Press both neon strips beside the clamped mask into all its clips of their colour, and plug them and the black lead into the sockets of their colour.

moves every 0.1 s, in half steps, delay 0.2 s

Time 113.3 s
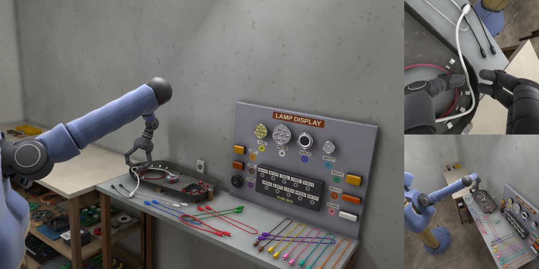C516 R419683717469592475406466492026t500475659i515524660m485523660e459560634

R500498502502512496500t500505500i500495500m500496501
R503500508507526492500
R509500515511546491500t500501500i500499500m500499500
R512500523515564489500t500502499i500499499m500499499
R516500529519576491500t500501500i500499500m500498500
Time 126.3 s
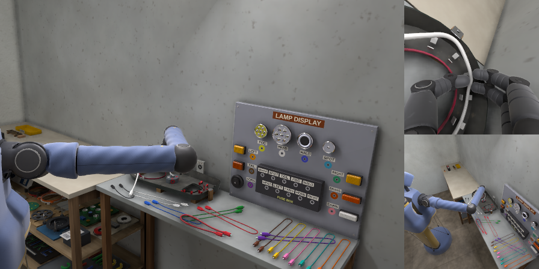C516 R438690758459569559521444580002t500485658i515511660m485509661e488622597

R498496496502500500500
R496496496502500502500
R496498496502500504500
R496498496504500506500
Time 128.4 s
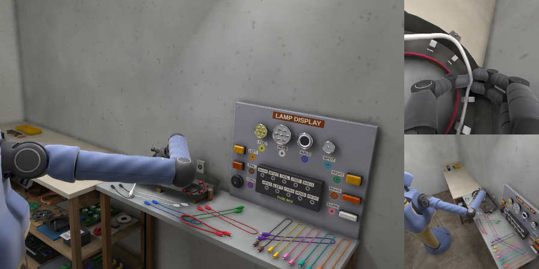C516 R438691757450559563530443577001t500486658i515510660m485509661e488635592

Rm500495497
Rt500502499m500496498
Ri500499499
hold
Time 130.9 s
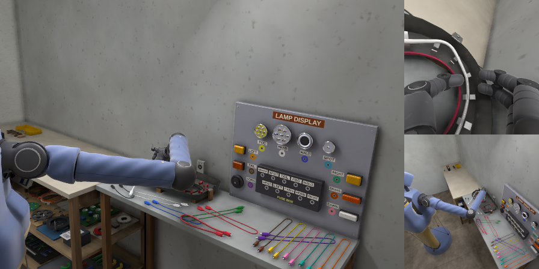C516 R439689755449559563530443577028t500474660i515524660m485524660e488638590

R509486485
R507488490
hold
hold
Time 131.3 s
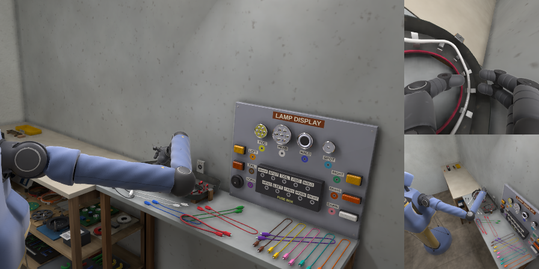C516 R442687752449559563530443577026t500475659i515524660m485524660e488643587

hold
hold
hold
R496494494499496492500t500492500i500509500m500509500
R493494491495490482500t500487504i500517509m500517509
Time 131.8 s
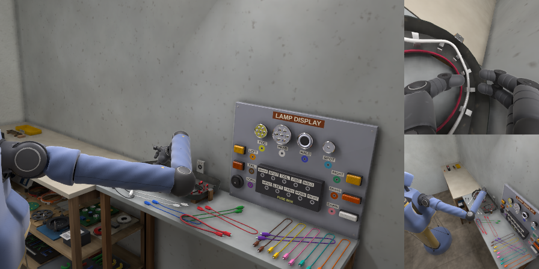C516 R442686752449559563530443577026t500475659i515524660m485524660e488643587

R485492491490482467500t500482514i500519516m500519516
R479492486487476457500t500482516i500514514m500514514
R479490486485472455500i500507508
R481492485483472457500t500494505i500506504m500506504
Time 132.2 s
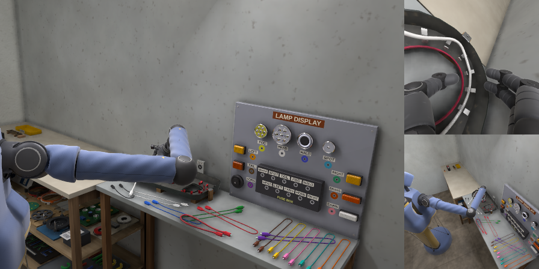C516 R440686750455570555511443582059t500460668i515541672m485542672e489633592

R483492485483470461500e466358576
R481492487481470462500e456374583
R481494489479468464500t500499500
R479494488478468466500
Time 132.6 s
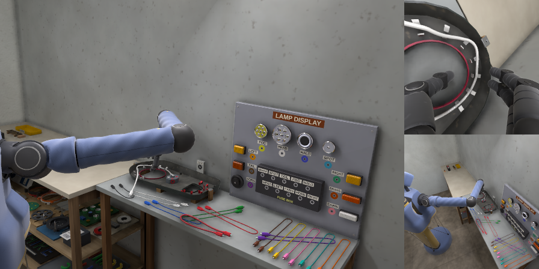C516 R437686747470588537476456586076t500450676i515549678m485549678e485603606

R479492486478468468500
R481494487476468470500
R487494491482474477500
R490494493487484485500
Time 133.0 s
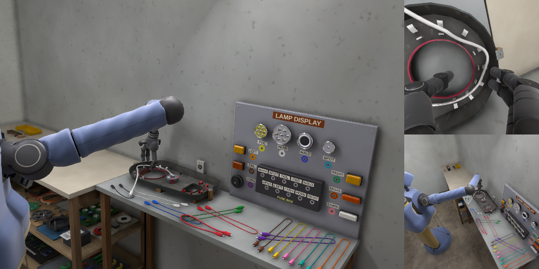C516 R434686744487598516447479582078t500449677i515549678m485550678e472578623

hold
R498496496498498500500
hold
hold
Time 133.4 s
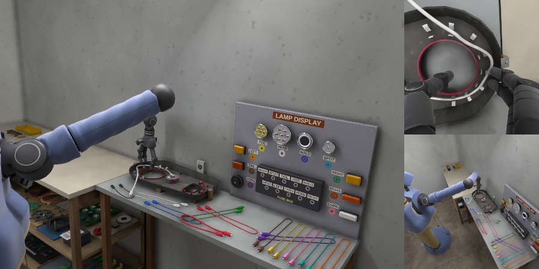C516 R432685743494600507437491578078t500449677i515549678m485550678e462567634

hold
hold
R498502498504500502500
R498506500508500505500
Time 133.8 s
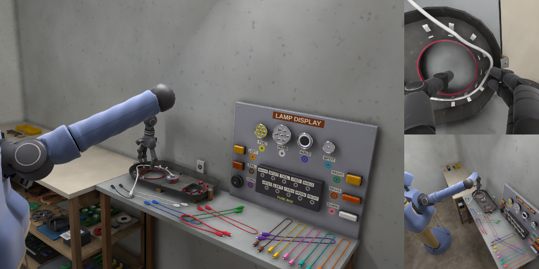C516 R432685743494600507437491577078t500449677i515549678m485550678e462567634

R498514500513500511500
R496518500517500515500
R498518498515500511500
R500514496512500507500
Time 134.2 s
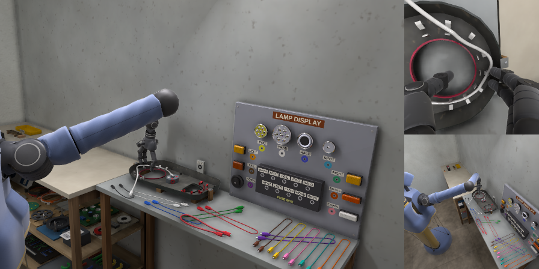C516 R432688744488598514438482576078t500449677i515549678m485550678e466572630

R501510492
R505508490502500502500
R505506490
R507506488
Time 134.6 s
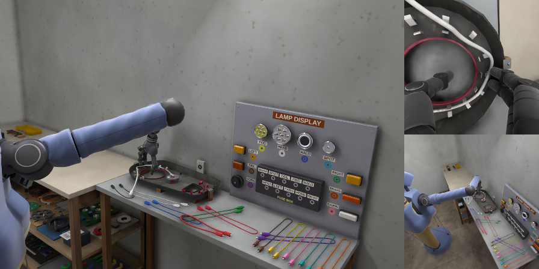C516 R432692743484597520439474575078t500449677i515550678m485550678e473580623

R505506490
R503506492
R500504494
R500502494
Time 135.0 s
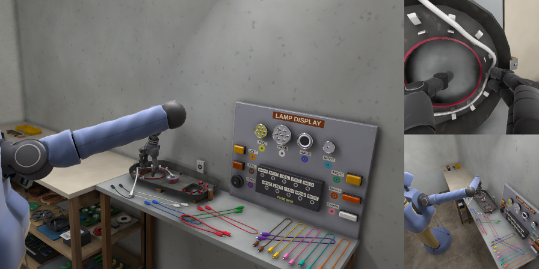C516 R434694742483597520439474575078t500449677i515550678m485550678e475582621

hold
hold
Ri500498500
hold
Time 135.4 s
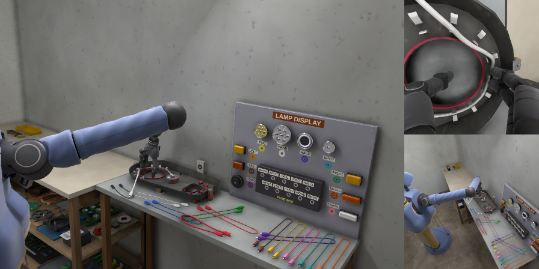C516 R434695741483597520439474575078t500449677i515550678m485550678e475583621

R498496498
R498490498
R498482498
R498472494500492496500i500498500
R497464492499482490500i500499500
R497464486497464482500i500501500e476462522
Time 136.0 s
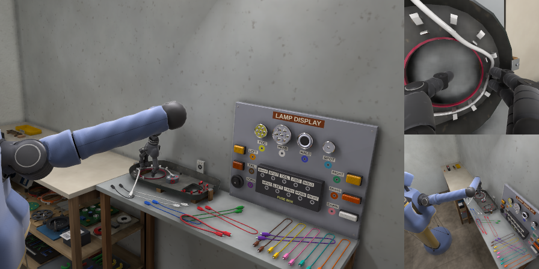C516 R434693741483597520439474575078t500449677i515550678m485550678e475583620

R497470482496446476500i500501500
R498474476492432473500
R498476474488424471500
R498478474486426473500
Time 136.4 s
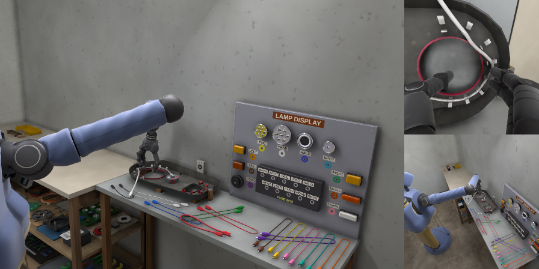C516 R434687739491598515419484556078t500449677i515549678m485550678e471574623

R498480478486434477500
R499486482487452485500
R499490488491470491500
R501494492496486496500
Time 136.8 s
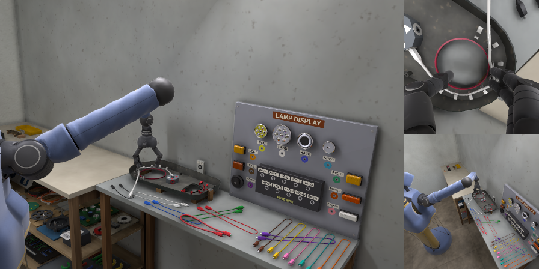C516 R434683733505600504400505505078t500449677i515549678m485550678e460558630

hold
R498496498500500500500
hold
R496496498
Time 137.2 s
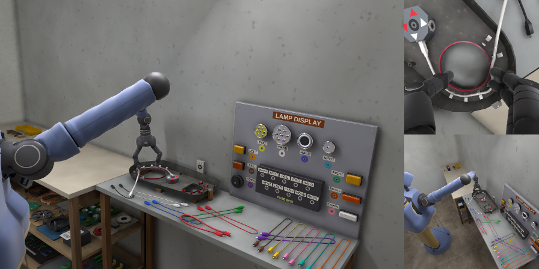C516 R435682732508600501401508491078t500449677i515549678m485550678e456555632

R488496495500498504500
R479496490497494510500
R463498485497492520500
R451498480496490526500
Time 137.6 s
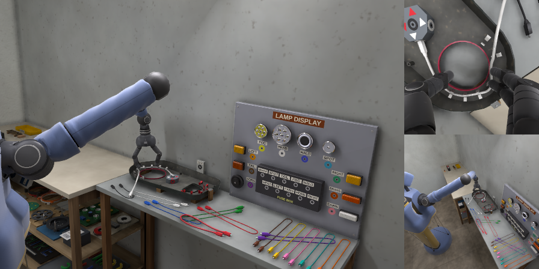C516 R434682732507600501401507490078t500449677i515549678m485550678e456555633

R445500478496488530500
R445502478496486530500
R457508483496490522500
R469514488497494514500
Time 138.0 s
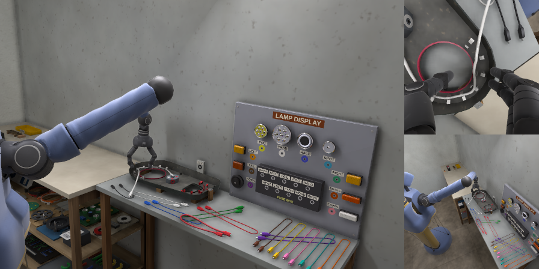C516 R424682728490599498402490483078t500449677i515549678m485550678e461559629

R481520491499498508500
R488522493
R490518493
R490512495
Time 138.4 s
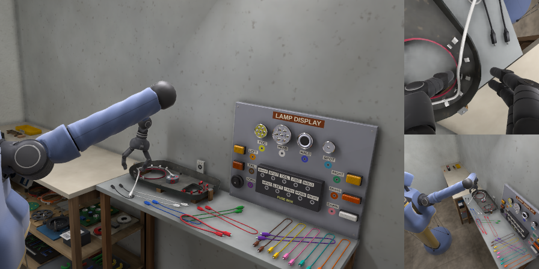C516 R416686726479598495405478478078t500449677i515549678m485550678e464564628

R490502495
R488494495
R488490495
R490488495
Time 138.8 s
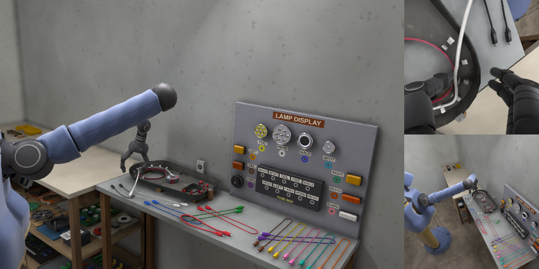C516 R415689725478597495405478478078t500449677i515549678m485550678e464566629

R488488495
R486490493
R486492493e502508504
R488494493
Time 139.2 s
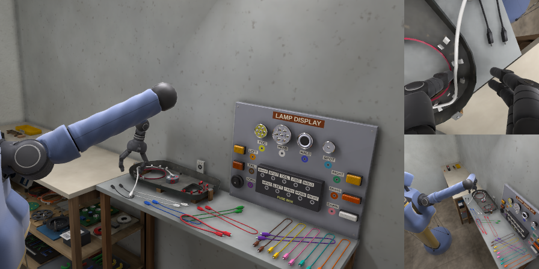C516 R412688725478597495405478478078t500449677i515549678m485550678e464565629

R490496495
hold
R496494498
hold
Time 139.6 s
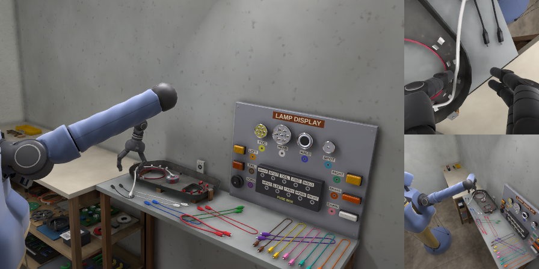C516 R410687724478597495405478478078t500449677i515549678m485550678e464565629

hold
hold
R500498498
hold
R502494498
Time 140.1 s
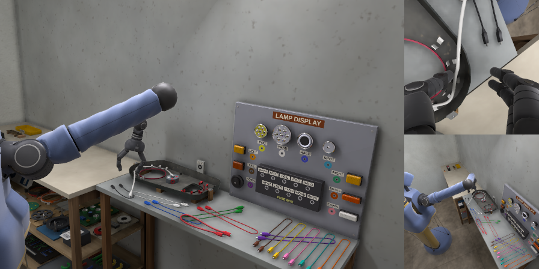C516 R410687724478597495405478478078t500449677i515549678m485550678e464565629

R504488498
R500482496
R492478495
R486478495
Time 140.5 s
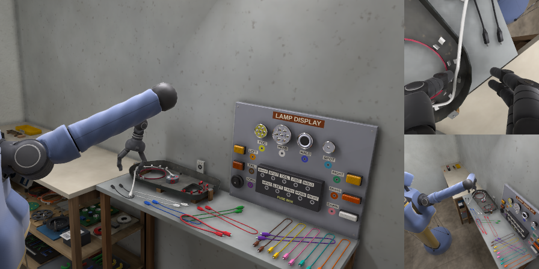C516 R411686724478597495405478478078t500449677i515549678m485550678e464565628

R482480495
R482486495
R486490495
hold
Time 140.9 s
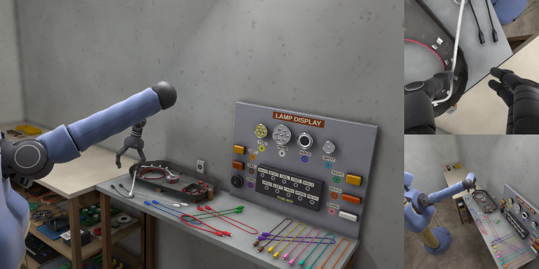C516 R408682723478597495405478478078t500449677i515549678m485550678e464563628

hold
hold
R498502498
R496506498
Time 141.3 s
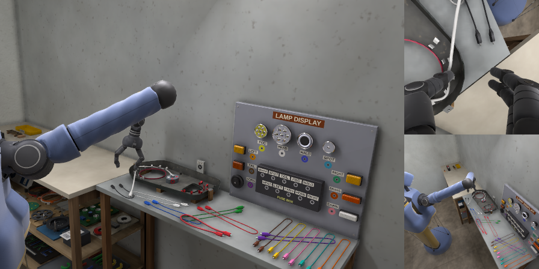C516 R407682723478597495405478478078t500449677i515549678m485550678e464563628

R496510498
R496512498
R496514498
R498512498
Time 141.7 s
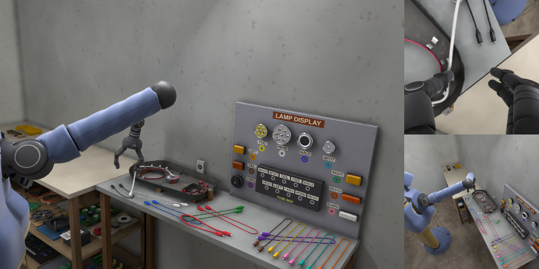C516 R407684723478597495405478478078t500449677i515549678m485550678e463563628

R500510496
R500510496
R498508498
R498504500
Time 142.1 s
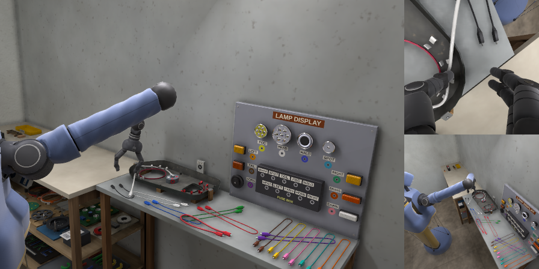C516 R407687723478597495405478478078t500449677i515549678m485550678e464565629

Rt500499500
hold
R500500498500498502500t500498500
hold
